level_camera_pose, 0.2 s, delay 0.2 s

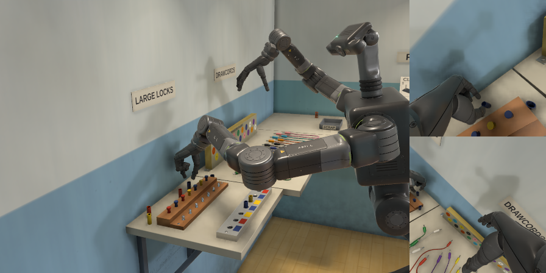R 193 259 1597, 0 100 0, -96 0 28, 96, tips 15 -12 123, 21 106 124, 4 106 125, -13 107 122, -28 104 102. L -79 524 1311, 0 100 -1, 89 -1 -45, 9, tips 15 -30 124, 16 -64 126, 7 -43 74, -10 -40 66, -21 -39 60. Base. Camera 583, -1 28 96, 100 4 0
R548565649500600500404500528096t500500500i500500500m500500500r500500500l500500500 L480631578500600499589499455009t500500500i500500500m500500500r500500500l500500500 B500500500

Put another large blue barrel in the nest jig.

L480633578500600499589500455009
